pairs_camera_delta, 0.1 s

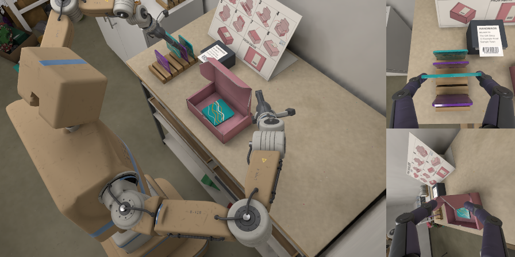R 224 -79 1077, 5 -39 92, 24 90 37, 53, tips 0 -35 146, 0 35 146. L -98 -384 1403, 48 18 86, 62 63 -47, 96, tips 0 58 146, 0 -55 147. Base. Camera 1968, -11 -53 -84

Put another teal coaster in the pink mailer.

R: position x=+0 y=+0 z=+0 grip=+1 thumb thumb_x=+0 thumb_y=+0 thumb_z=+0 index index_x=+0 index_y=+0 index_z=+0 | L: position x=-4 y=-22 z=-35 rotation rx=+0.0 ry=-0.2 rz=+0.1 grip=-15 thumb thumb_x=+0 thumb_y=-11 thumb_z=+1 index index_x=+0 index_y=+15 index_z=+1 | base forward=+0 left=+0 turn_left=+0.0
